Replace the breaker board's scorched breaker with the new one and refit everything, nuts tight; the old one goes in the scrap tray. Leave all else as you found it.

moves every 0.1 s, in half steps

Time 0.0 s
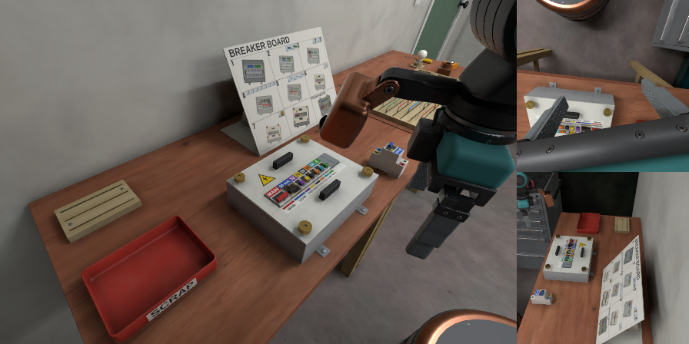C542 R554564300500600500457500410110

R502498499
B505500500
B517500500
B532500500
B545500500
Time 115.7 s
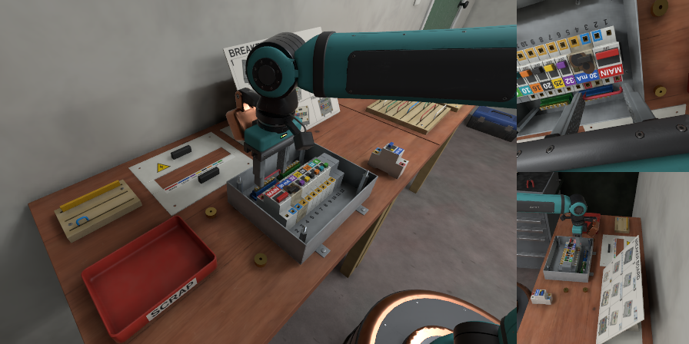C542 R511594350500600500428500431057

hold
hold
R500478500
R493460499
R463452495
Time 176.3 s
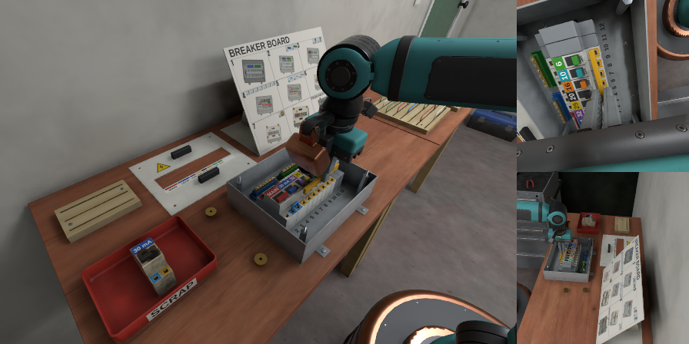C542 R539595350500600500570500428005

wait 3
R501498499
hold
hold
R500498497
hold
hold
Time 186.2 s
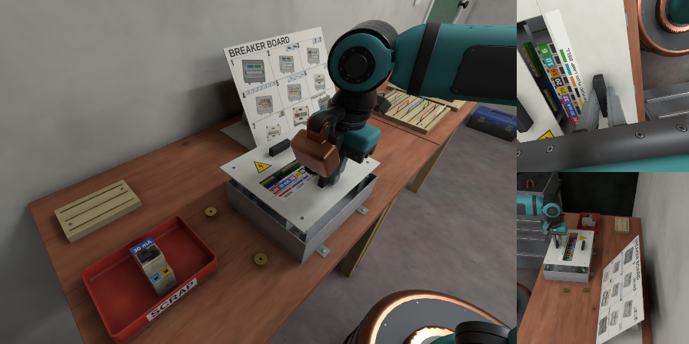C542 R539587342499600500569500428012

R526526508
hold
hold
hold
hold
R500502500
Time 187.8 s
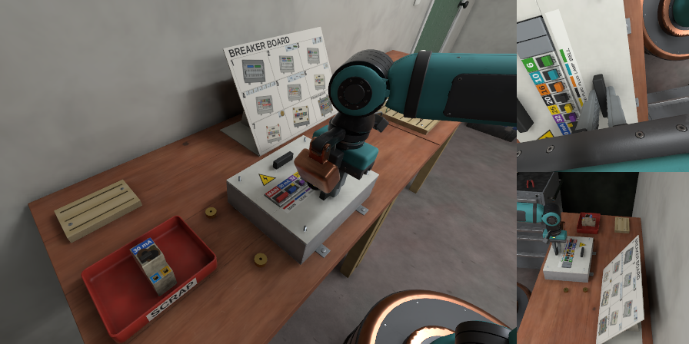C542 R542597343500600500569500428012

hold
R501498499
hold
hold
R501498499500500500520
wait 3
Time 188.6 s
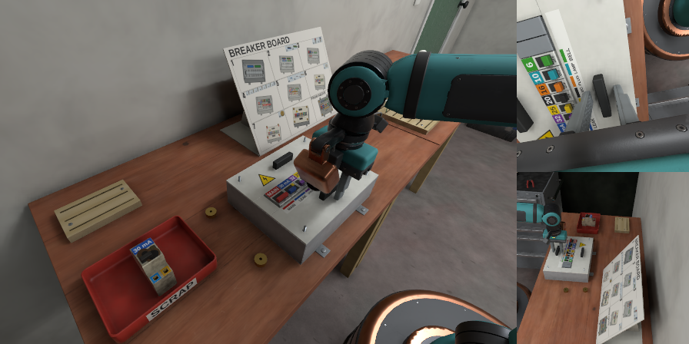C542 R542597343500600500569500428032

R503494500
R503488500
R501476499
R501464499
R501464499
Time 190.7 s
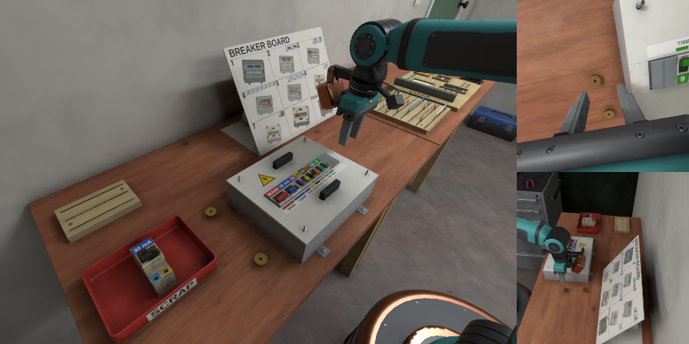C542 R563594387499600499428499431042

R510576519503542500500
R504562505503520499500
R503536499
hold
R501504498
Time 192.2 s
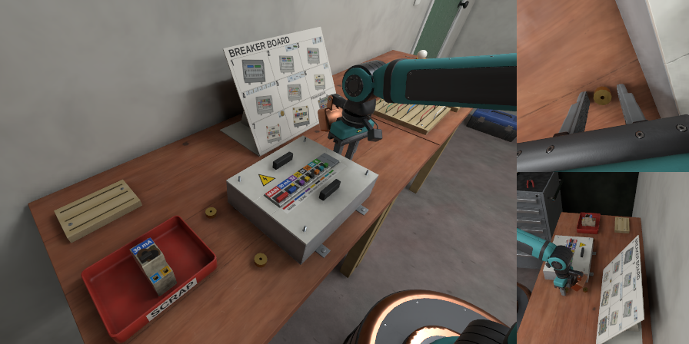C542 R565615391500600500413500451042

hold
R501498498500500500460
R501498498500500500460
R501498498500500500461
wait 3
R501494498
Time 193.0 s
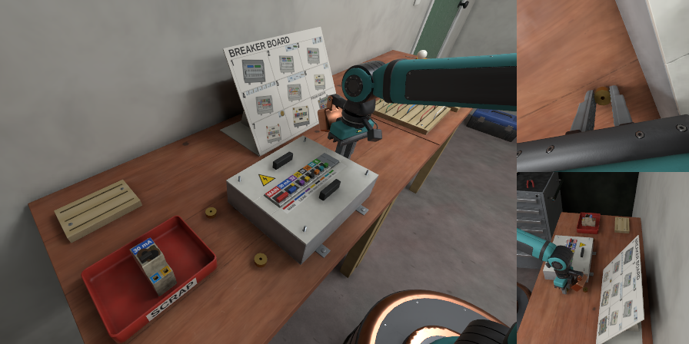C542 R565615391500600500413500451022

R501490498
R501482498
R502472497
R502472497
R502480497
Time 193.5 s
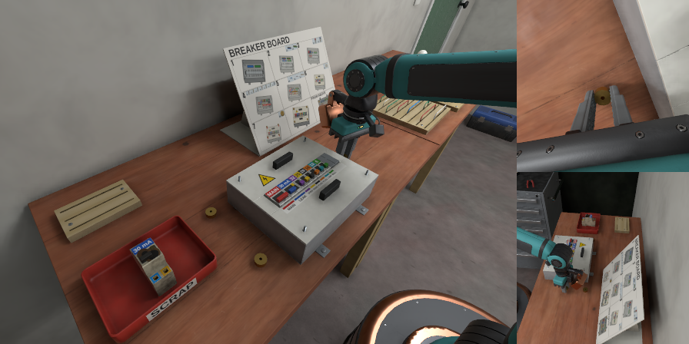C542 R565612391500600500413500451022

R501490498
hold
hold
hold
R501482494500460500500
R502466488500418500500
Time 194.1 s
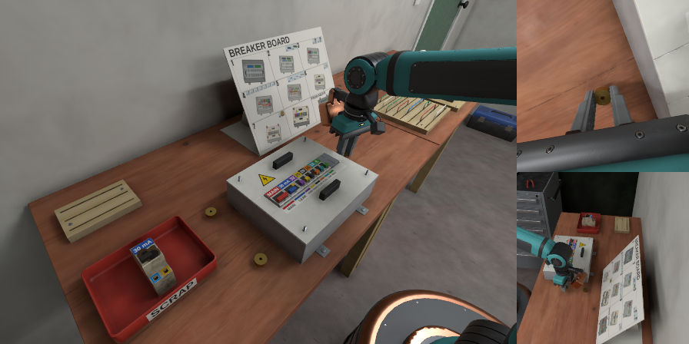C542 R565610391500600500415500447022

R503454476500388500500
R504452467500382500500
R504452461500380500500
R504456454500380500500
R503458453500378500500
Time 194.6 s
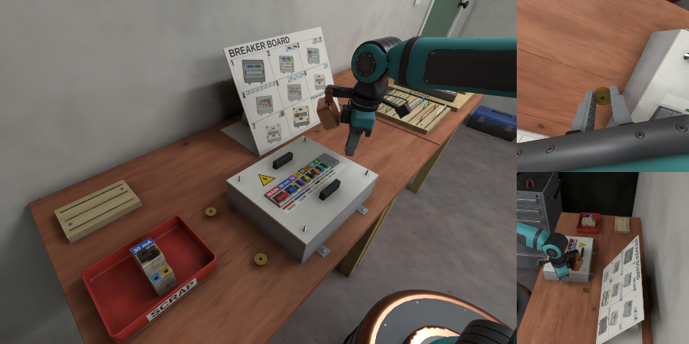C542 R565602386500600500477500403022

R505460451500378500500
R506462450498380500500
R506466448498380500500
R505466448498380499500
R504468447500378500500
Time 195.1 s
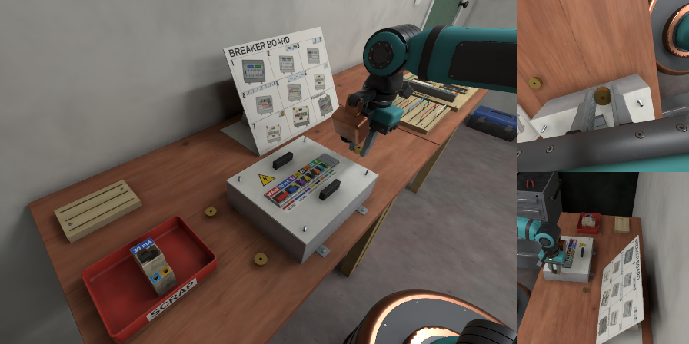C542 R566593374500600500569500428022

R506468445500378500500
R506474444500378500500
R507480444500380500500
R504490445498382501500
R503506456498392500500
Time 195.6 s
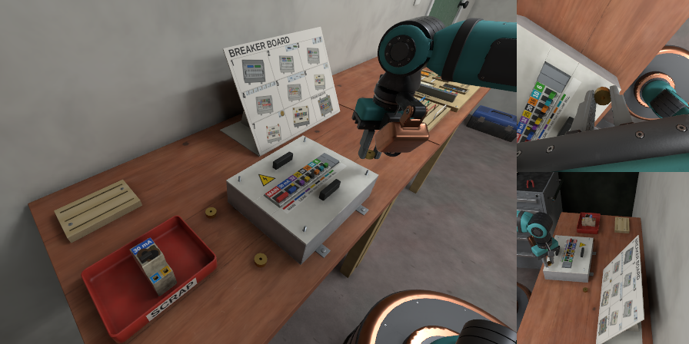C542 R567589364500600500600500502022

R503520470500408500500
R502520484500442500500
R503510493500472500500
hold
hold
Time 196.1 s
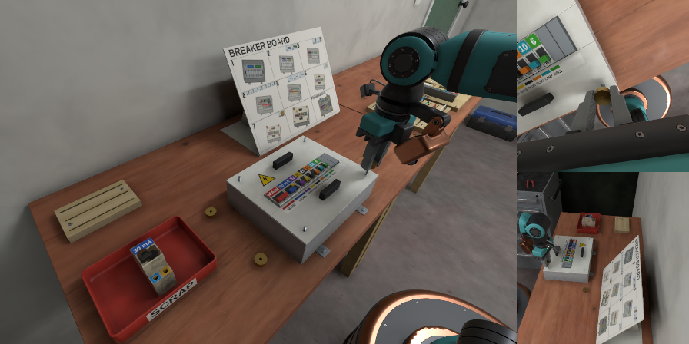C542 R567592358500600500586500550022

hold
R503506499
R502512501
R500516500
R501514498
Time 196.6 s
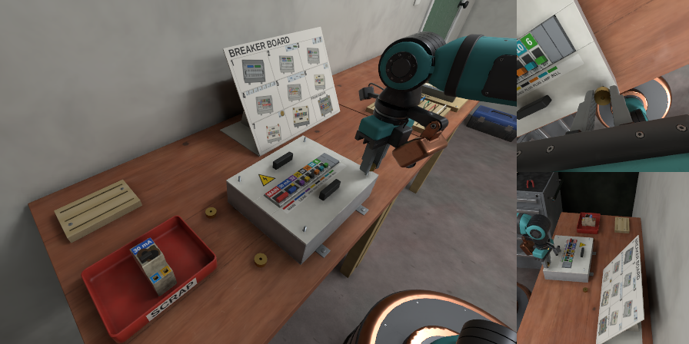C542 R567594359500600500586500550022

R501512498
R503512499
R503510499
R501510498
R501506498
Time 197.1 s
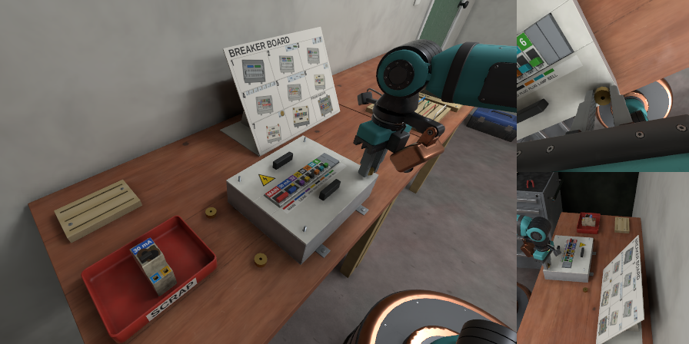C542 R567597359500600500586500550022

hold
hold
R501500498500546500500
R501500498500592500500
R503500499500626500500
R503500499500636500500
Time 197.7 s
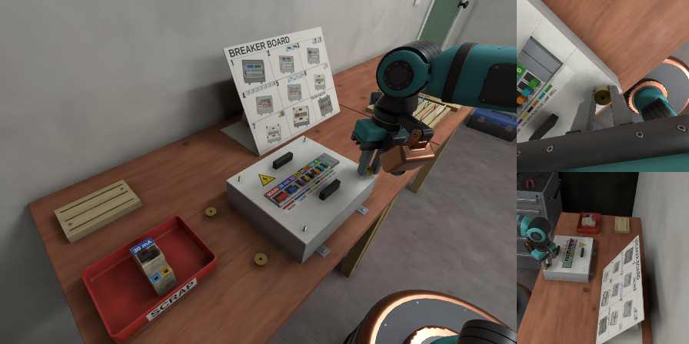C542 R567597359500600500599500511022

R502500498500640500500
R502500498500640500500
R501500497500640500500
R502500499500638500500
R501500499500638500500
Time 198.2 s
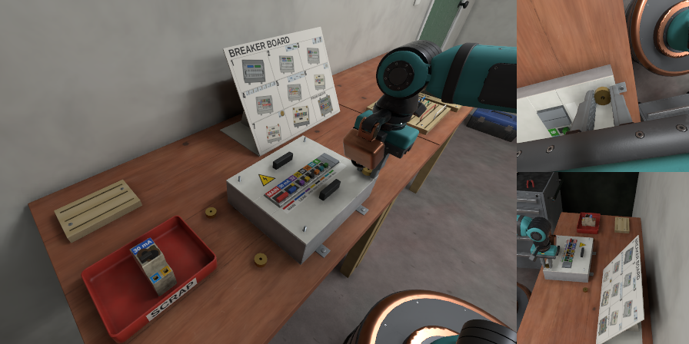C542 R567597359500600500567500426022

R501500498500632500510
R503500499500594500500
R502500499
R502498498500516500500
R502498498
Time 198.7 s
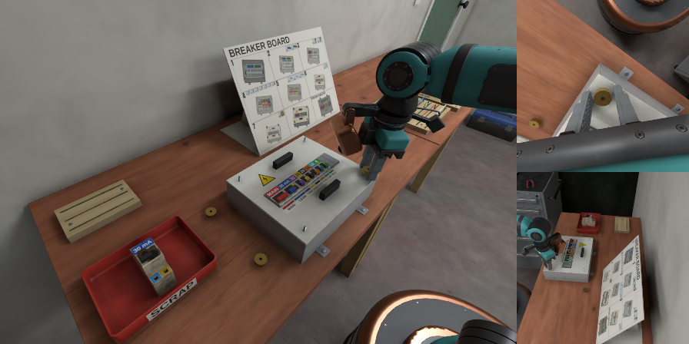C542 R567597359500600500501500400032

R508498502
R514498506
R510498508
R500498508
R486498504
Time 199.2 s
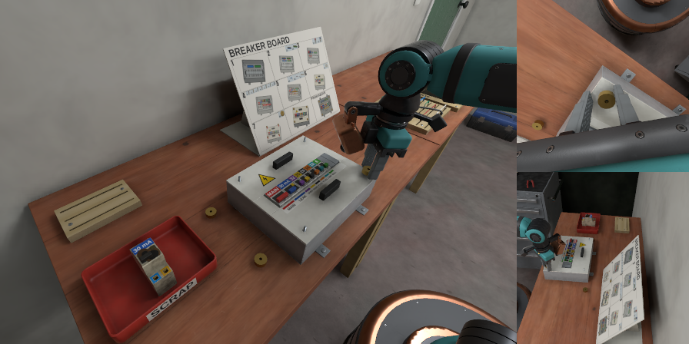C542 R569597360500600500501500400033

R476498502
R470498504
R470498510
R478498520
R488498528
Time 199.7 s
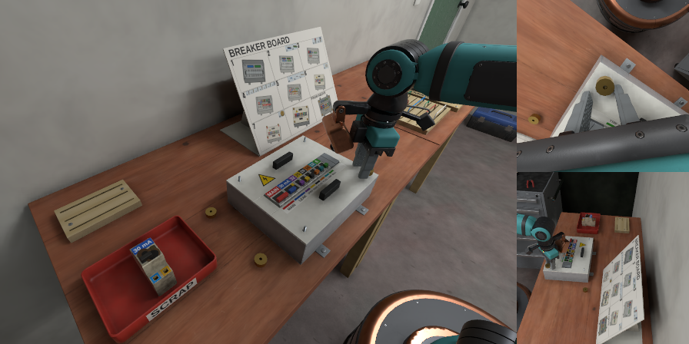C542 R563597361500600499501499400033

R496498534
R506498536
R516498528
R524498520
R532496508
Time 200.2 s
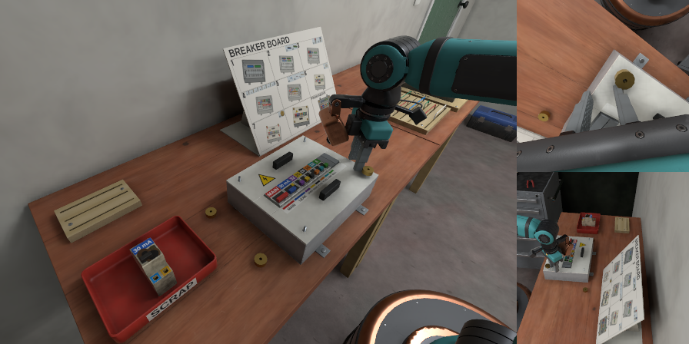C542 R563597367500600500500500400032

R536496502
R536496496
R534496494
R532498488
R528498480
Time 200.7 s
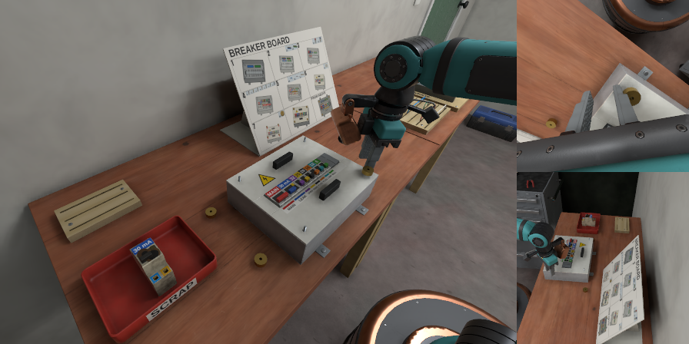C542 R569597368500600501501501400031

R518498470
R506496464
R496496464
R490496468
R478498478
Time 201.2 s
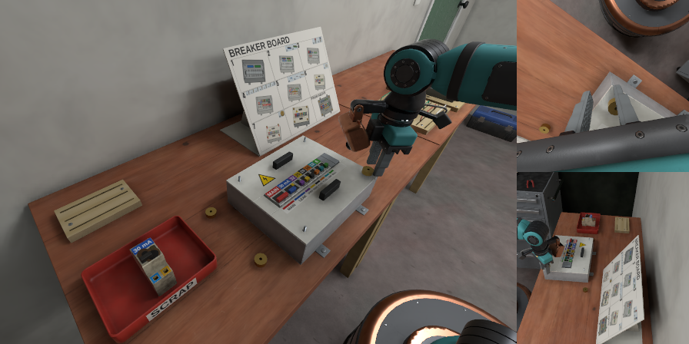C542 R572597362501600500501500400032

R468498488
R464498495
R466498501
R468498504
R470498508
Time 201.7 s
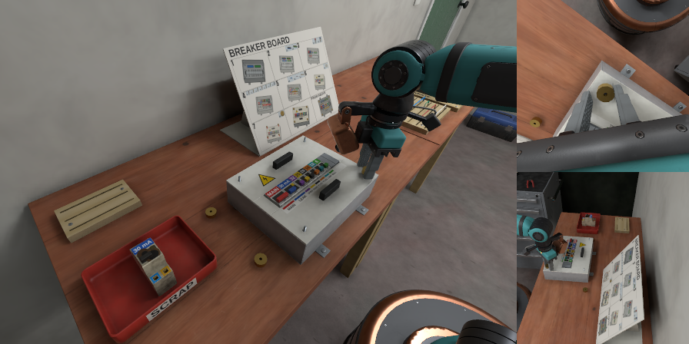C542 R566597360501600500501500400033

R478498516
R486498526
R496498534
R504496536
R514496530
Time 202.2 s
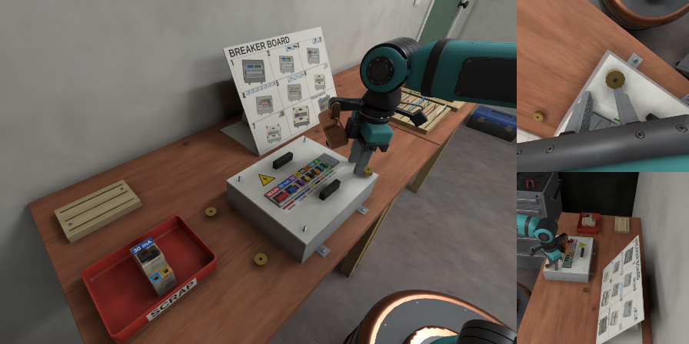C542 R562597365500600499501499400033

R524496520
R532496510
R536496502
R538496498
R534496496
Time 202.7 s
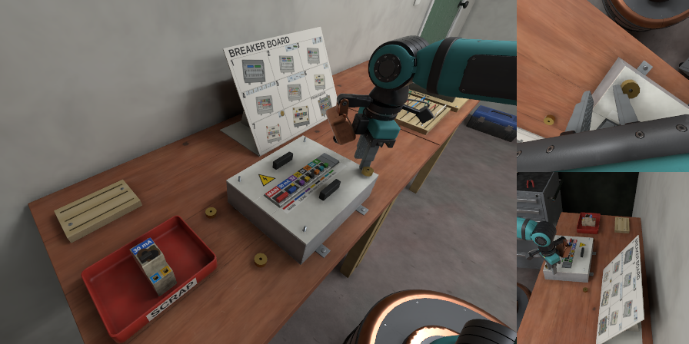C542 R567597368499600500501500400031

R532496488
R528498480
R518498470
R508496466
R498496466
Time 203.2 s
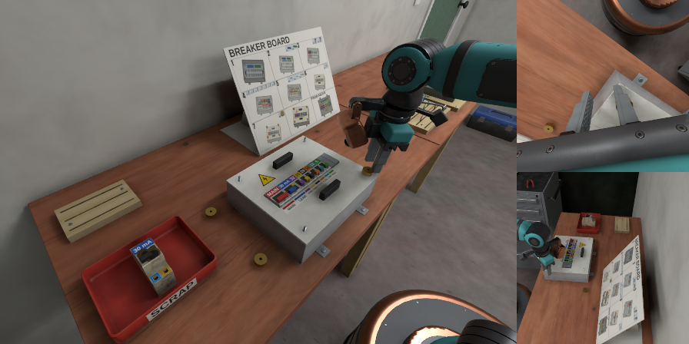C542 R572597365500600501501501400032

R492496468
R480498476
R470498484
R464498494
R466498499
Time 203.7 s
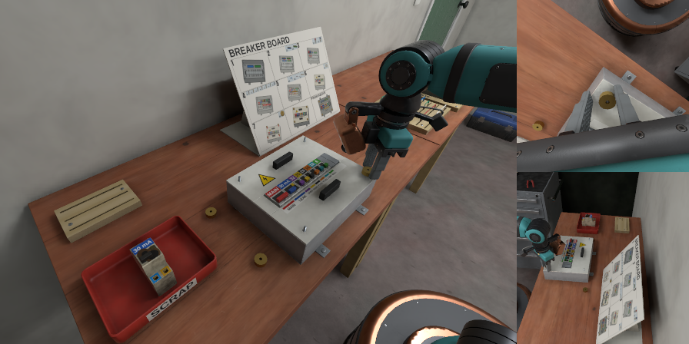C542 R569597360501600500502500400033

R478498498
R490498494
R504498492
R512498492
R512498494
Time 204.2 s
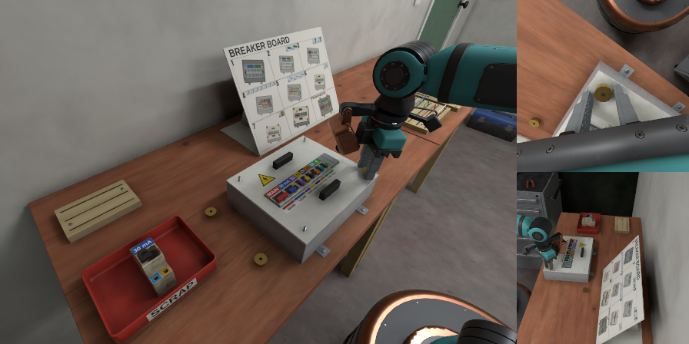C542 R566597359500600500501500400032

hold
hold
hold
R502498498500456500500
R502498498500414500500
R502498498500382500500
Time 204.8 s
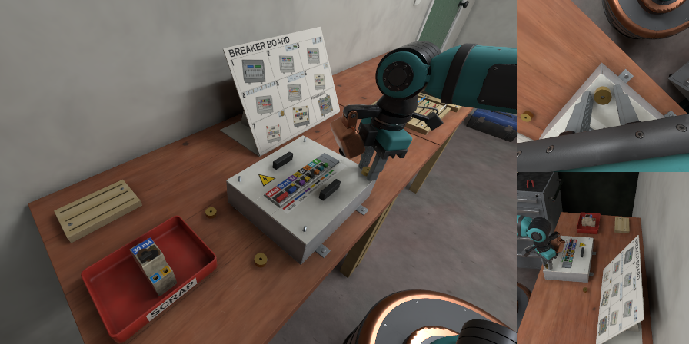C542 R567597359500600500522500403032

R502498500500374500500
R502498501500372500500
R501498498500372500500
R501498499500372500500
R502498499500372500500
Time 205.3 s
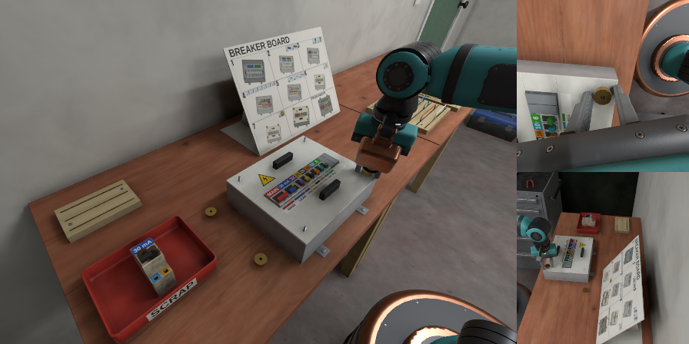C542 R567597359500600500592500462032

R502498499500372500500
R502498500500378500500
R500498498500414500500
hold
R501498498500486500500
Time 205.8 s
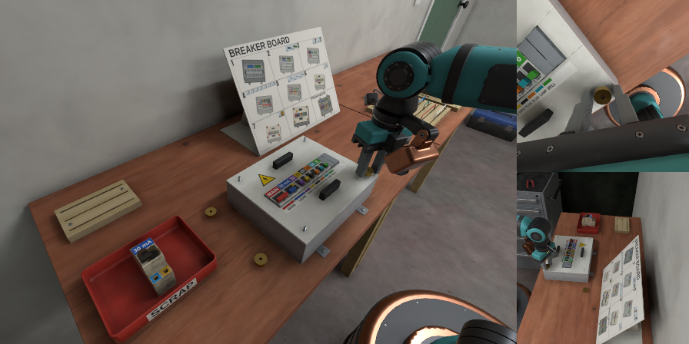C542 R567597359500600500594500535032

R503498499500496500468
hold
hold
hold
R503498499500508500500
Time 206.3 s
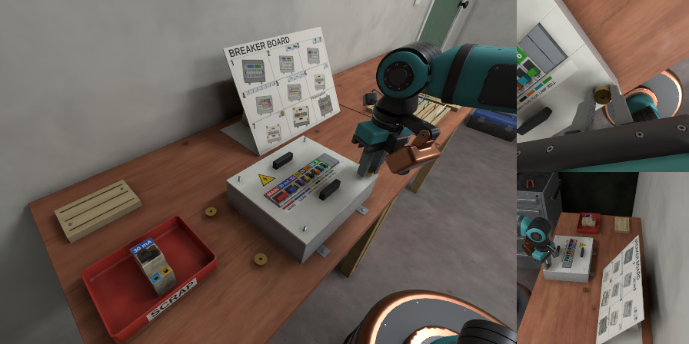C542 R567597359500600500593500537024

R503498499500544500500
R503498499500584500500
R503498499500614500500
R502498500500626500500
R502498500500628500500
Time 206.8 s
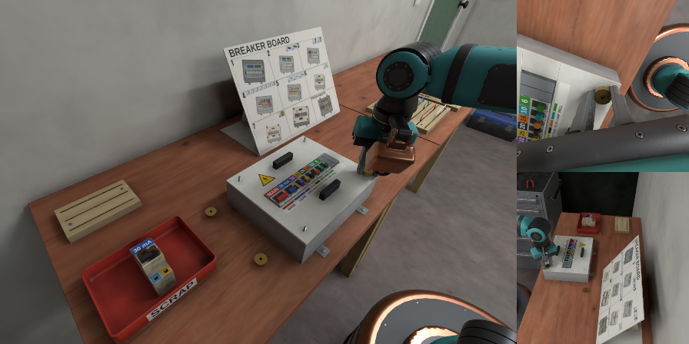C542 R567597359500600500595500470024

R502498500500630500500
R502498499500630500500
R502498499500630500500
R503496500500628500500
R503496499500628500500
